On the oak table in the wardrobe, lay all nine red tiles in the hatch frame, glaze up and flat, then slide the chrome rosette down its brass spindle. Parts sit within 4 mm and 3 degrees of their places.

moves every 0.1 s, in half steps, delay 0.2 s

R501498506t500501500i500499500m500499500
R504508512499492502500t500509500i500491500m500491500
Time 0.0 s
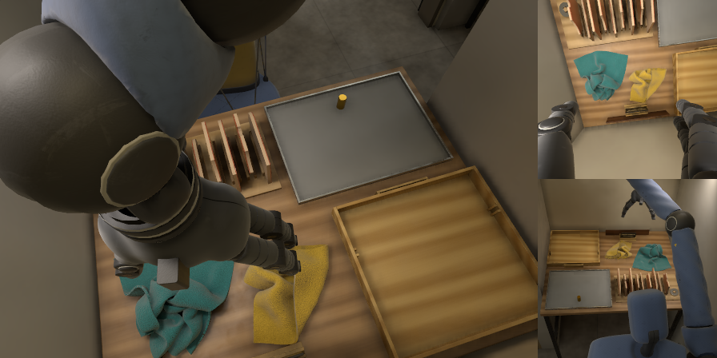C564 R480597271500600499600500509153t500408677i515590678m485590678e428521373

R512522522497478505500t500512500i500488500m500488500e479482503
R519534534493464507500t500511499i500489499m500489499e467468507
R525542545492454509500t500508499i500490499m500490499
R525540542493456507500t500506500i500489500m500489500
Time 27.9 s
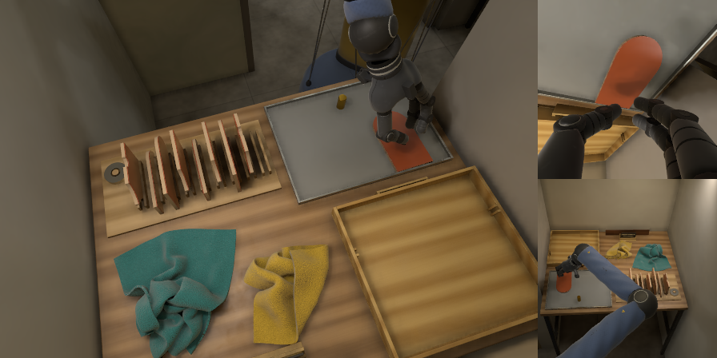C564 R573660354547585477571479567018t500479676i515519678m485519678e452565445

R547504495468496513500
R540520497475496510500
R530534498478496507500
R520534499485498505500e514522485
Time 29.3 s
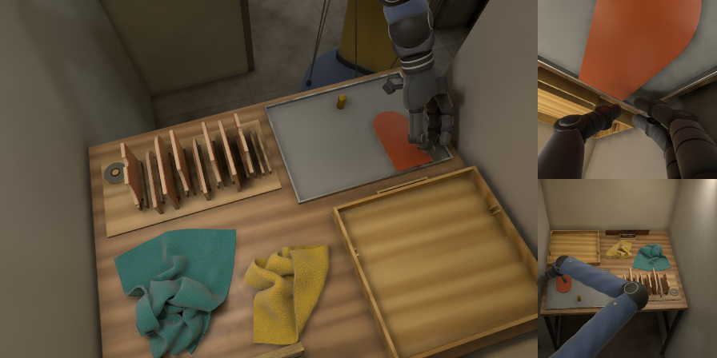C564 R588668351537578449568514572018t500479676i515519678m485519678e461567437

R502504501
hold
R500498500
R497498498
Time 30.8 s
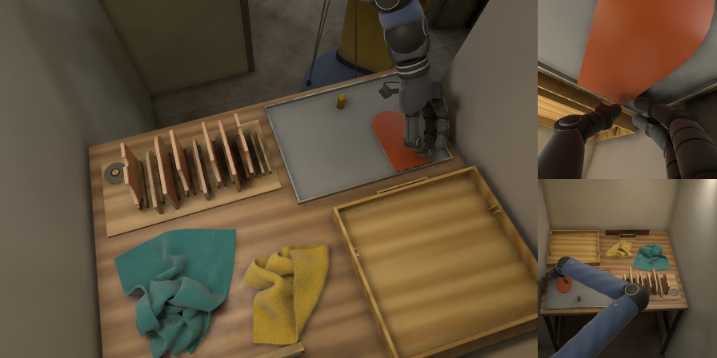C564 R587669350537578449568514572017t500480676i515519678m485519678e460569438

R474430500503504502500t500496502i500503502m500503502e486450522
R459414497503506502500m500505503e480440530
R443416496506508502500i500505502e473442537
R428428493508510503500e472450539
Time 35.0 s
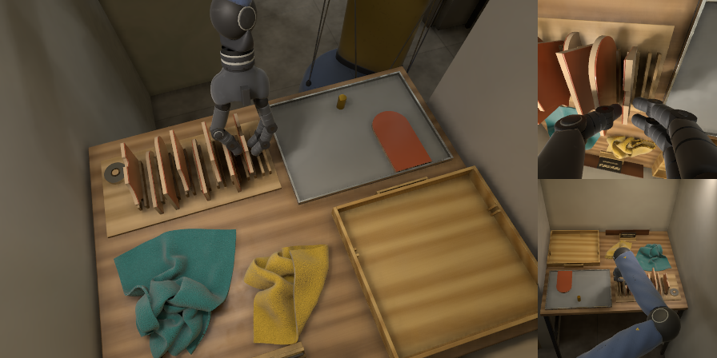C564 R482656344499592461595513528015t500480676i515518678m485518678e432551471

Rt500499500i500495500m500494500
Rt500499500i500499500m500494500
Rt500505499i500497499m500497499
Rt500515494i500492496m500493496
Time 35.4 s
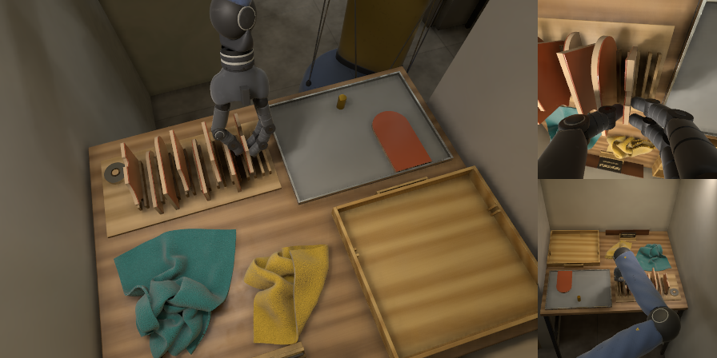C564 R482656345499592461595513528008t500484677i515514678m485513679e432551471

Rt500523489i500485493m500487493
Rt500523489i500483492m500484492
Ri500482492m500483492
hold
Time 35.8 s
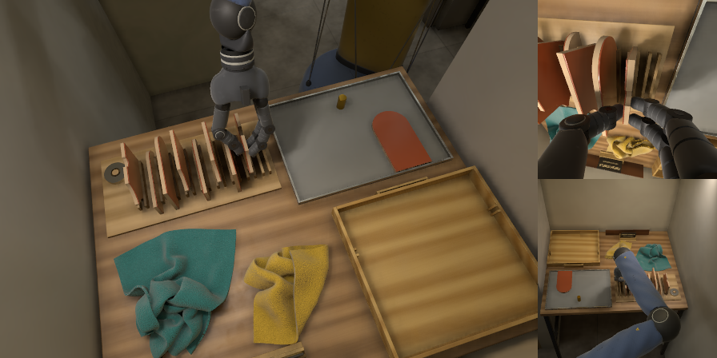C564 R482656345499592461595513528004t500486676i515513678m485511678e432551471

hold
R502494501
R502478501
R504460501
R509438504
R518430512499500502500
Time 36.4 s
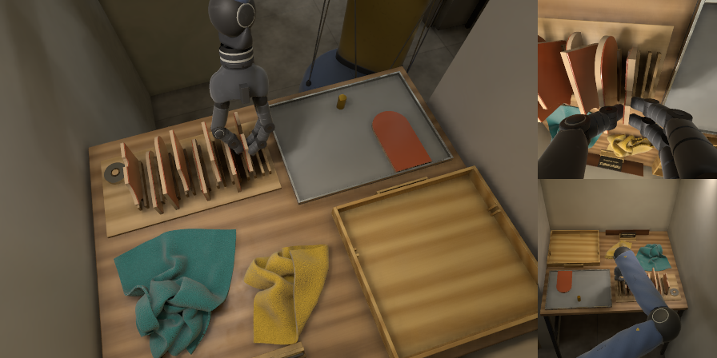C564 R482654344499592461595512528003t500486676i515513678m485511678e431550471

R546444528497500508500e516460501
R574470544497500512500e527462489
R590492552497500515500e533468479
R591502555497500515500e537474472
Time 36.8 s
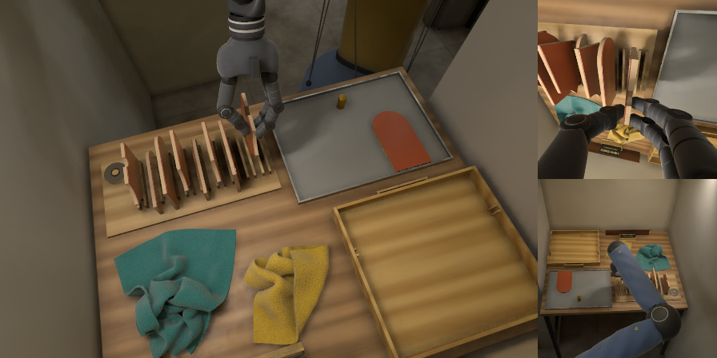C564 R489642349496591459595516528003t500487676i515513678m485511678e433542473

R589504554497500515500e544474466
R590504556497500515500e552472460
R588506555497500515500e558472455
R584506550497500515500e562474452
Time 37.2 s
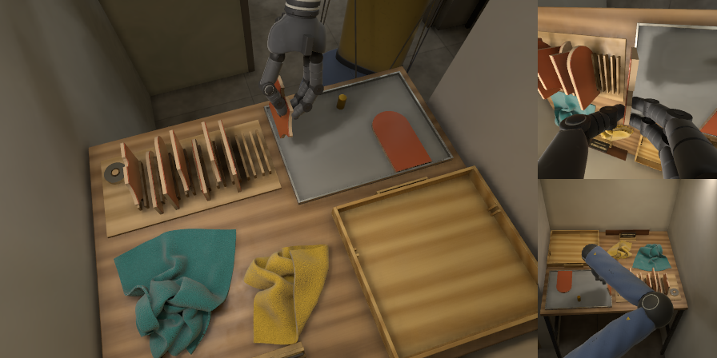C564 R508643360486589456592527527003t500487676i515513678m485511678e441535468

R571518541500500512500e558486455
R556530534499500509500e561480461
R539534525498500506500e559470472
R525530516499500504500e541484477
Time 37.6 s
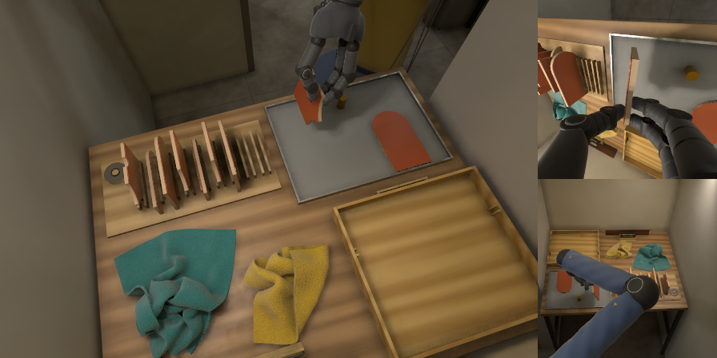C564 R524647371478586454589537526003t500487676i515513678m485511678e455529458

R515522510e518504483
R509514504
hold
R503500502
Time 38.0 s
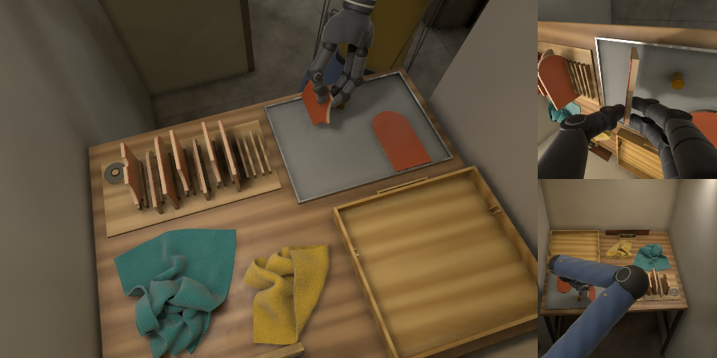C564 R529653374476585453588539525003t500487676i515513678m485511678e465525453

hold
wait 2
R503504499505496503500
R503510499508494503500
R503512499506496502500
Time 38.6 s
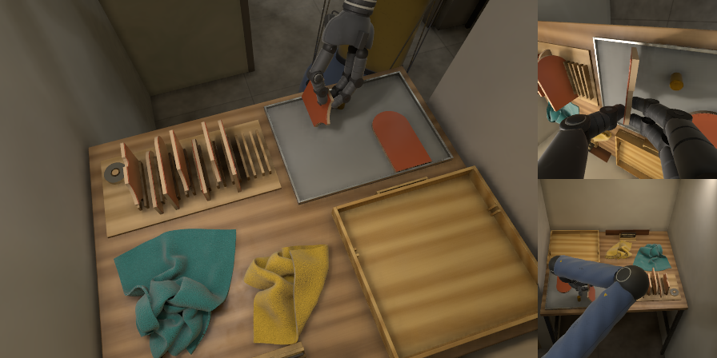C564 R529654374476585453588539526003t500487676i515513678m485511678e465526452

R502512501
R502510501
R503508502
R503504502
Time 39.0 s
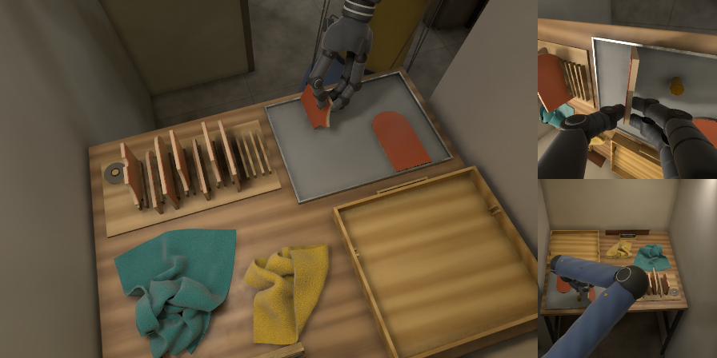C564 R529657373476587456587539530003t500487676i515513678m485511678e465528451

hold
hold
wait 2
Rt500488500i500499500m500507499
hold
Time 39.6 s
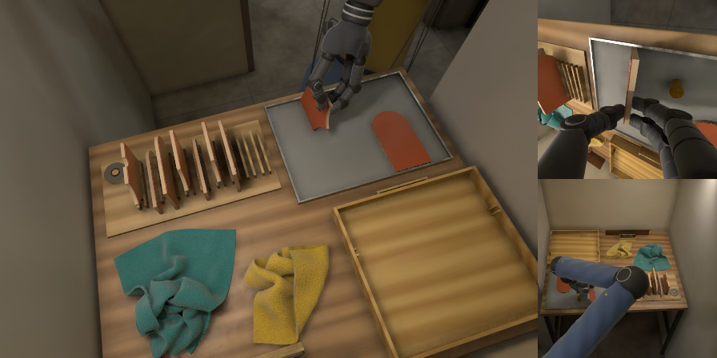C564 R529659374476587456587539530003t500487676i515513678m485511678e465529450

Rt500489499m500507499
Rt500486500i500501500m500509500
Rt500483501m500511501
Rt500482501m500511501
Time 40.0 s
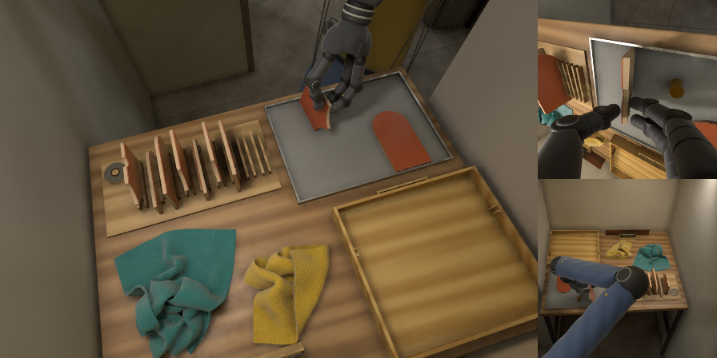C564 R529658374476587456587539530016t500476675i515512678m485517677e465529450

Rt500486501m500507501
Rm500503501
hold
hold
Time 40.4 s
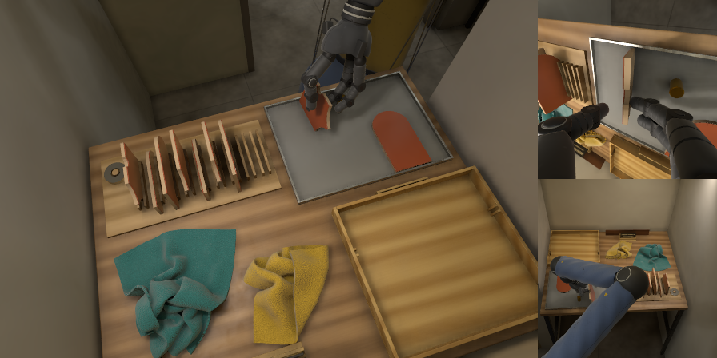C564 R529658374476587456587539530042t500456676i515513678m485528677e465529450

R508502503
R517504504501500498500
R526510505501500496500
R531514508502500494500
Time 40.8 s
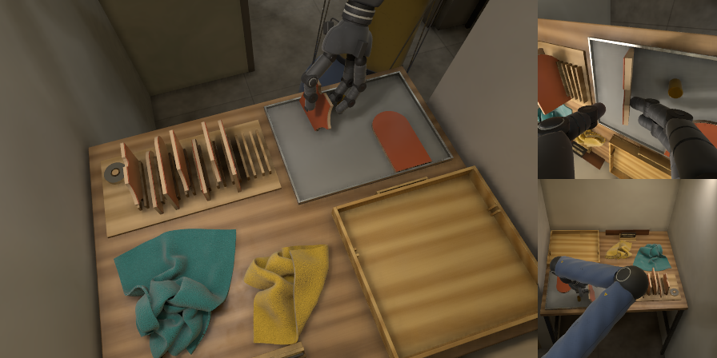C564 R530659374476587456587539530046t500453677i515513678m485529678e465529450

R532520509
R531524508502500497500i500499500e511518483
R528528509501500496500e505522484
R523530508501500496500e497528486
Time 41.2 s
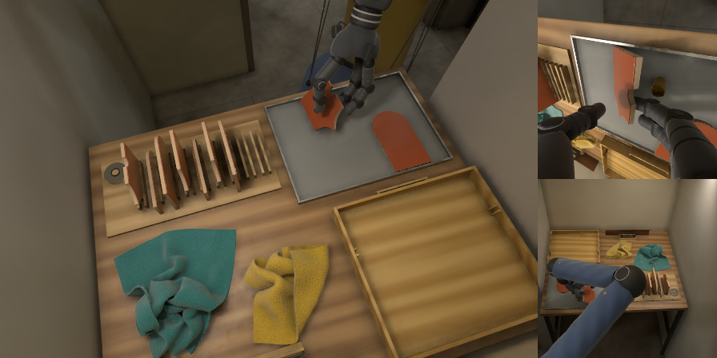C564 R536663375479588457589535530046t500453677i515514678m485529678e467532447

R517528506501500496500e495528490
R516524505502500497500
R531514508
R546506513
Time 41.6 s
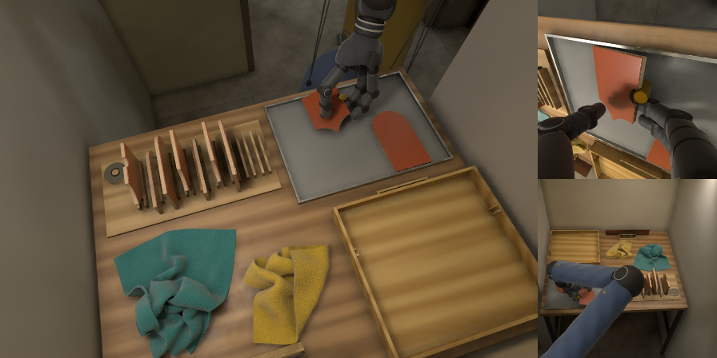C564 R540670377482589458590532530046t500453677i515514678m485529678e468537444

R537500512
R517498506
hold
Rt500498500m500501500
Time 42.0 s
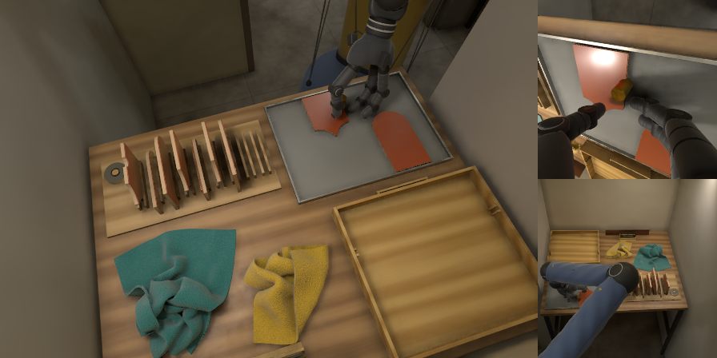C564 R547671379482589458590532531046t500453677i515512678m485529678e473538440

hold
Rt500498500
hold
R503498499
Rt500504500i500506500m500495500
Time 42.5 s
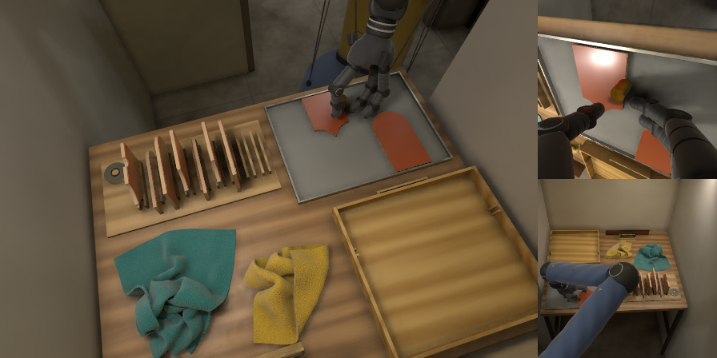C564 R547672379483589458590532531048t500451677i515512678m485530678e474538440

R502492501t500512500m500488500
R502480501t500512500
R498464499t500512500m500494500
R493446496t500512500m500497500e481466526
R480424490499500497500t500512500e470456542
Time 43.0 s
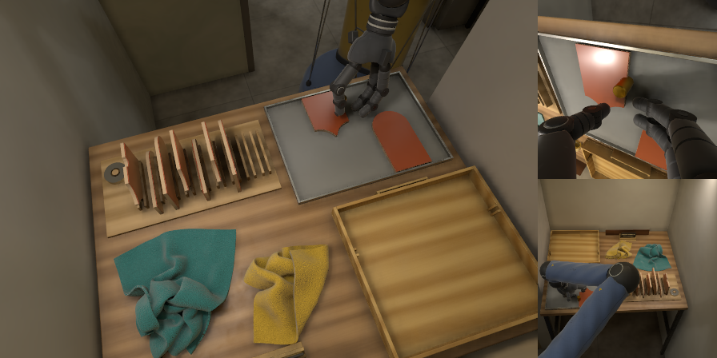C564 R547669379483589459590532531035t500462677i515518678m485520678e473537440

R467410485t500513500e458454554
R450410477501500496500t500502499i500498499m500497499e446462560
R436424470501502496500t500507497i500492498m500492497
R423448464502502494500t500503499i500499499m500498499
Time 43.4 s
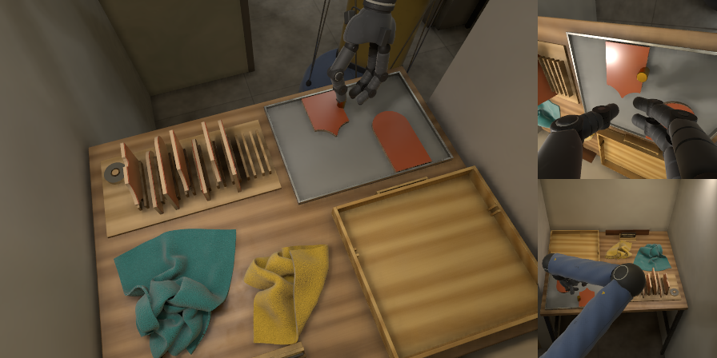C564 R541652376484589458590530531019t500477677i515518678m485518678e468528449

R413466458502502494500t500510498i500496499m500496499
R406482458502500494500t500514496i500493497m500493497e432522549
R403492458500500493500t500499501i500504501m500504501e437526545
R404496457499502494500t500494503i500506502e440530540
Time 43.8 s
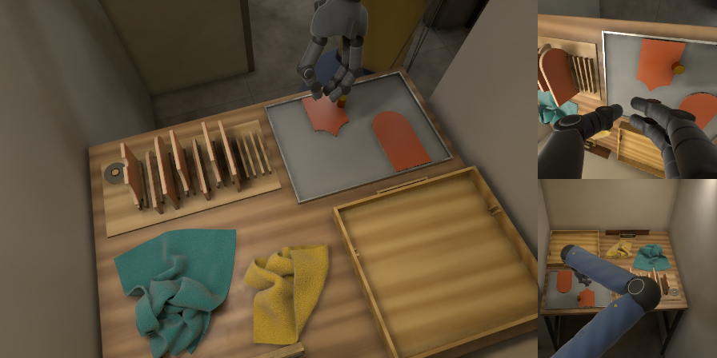C564 R523642368488591460592525530008t500483675i515514676m485513677e454526461

R404496457499502494500e447530537
R406496458500502493500
R405494459500502493500
R406500460499502494500
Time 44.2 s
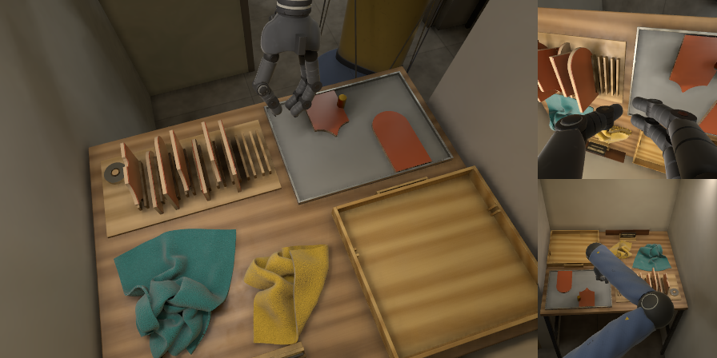C564 R501642358492591460593520529014t500481676i515517678m485517677e442531470

R411506461499502494500e470532516
R423510464499502494500e478526512
R442512472
R460510484498500499500
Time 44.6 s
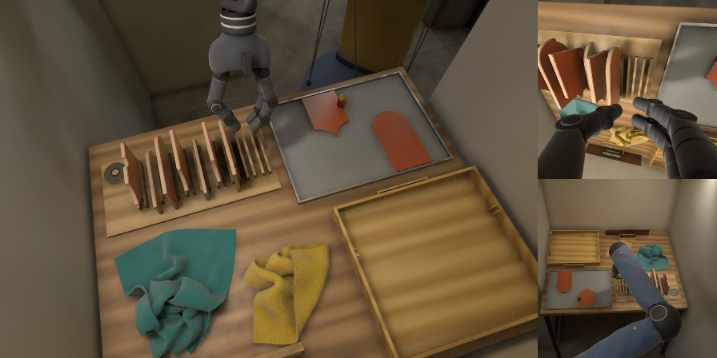C564 R481643349497592461595515528015t500480677i515518678m485518678e434537476

R478506490
R491500496
R498498499500502500500
R503496499
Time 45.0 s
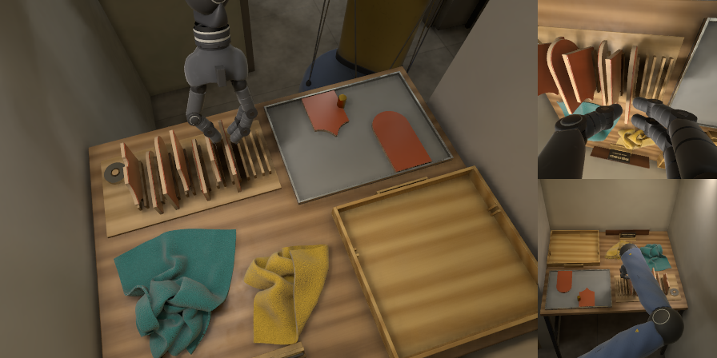C564 R472645346499592461595514528015t500480677i515518678m485518678e431541477

hold
hold
hold
R504510501
R504524501
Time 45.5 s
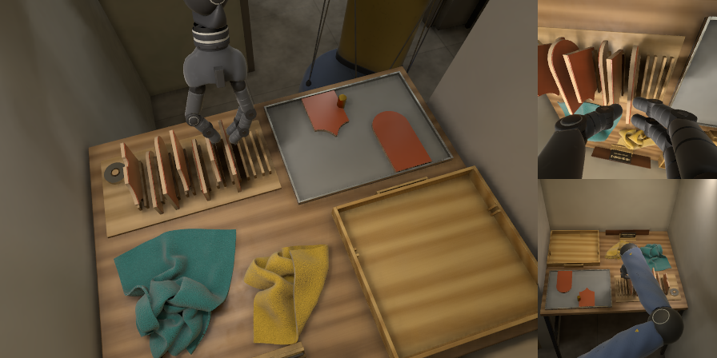C564 R472645345498592461595513527015t500480677i515518678m485518678e431541477

R504530501498500499500
R503526502
R502524501
R503522499
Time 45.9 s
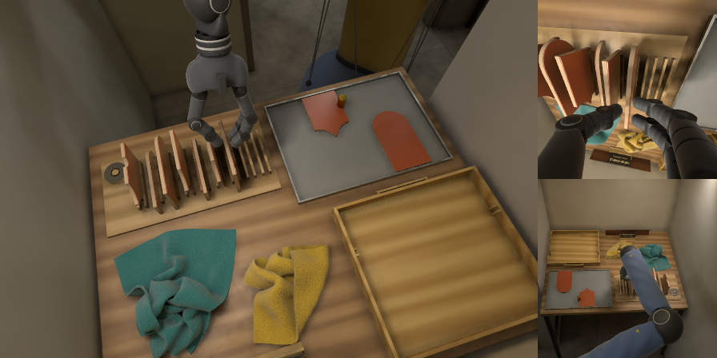C564 R473650345499592460595513527015t500480677i515518678m485518678e430544476

R504520501e500512493
R503514502
R503506502
hold
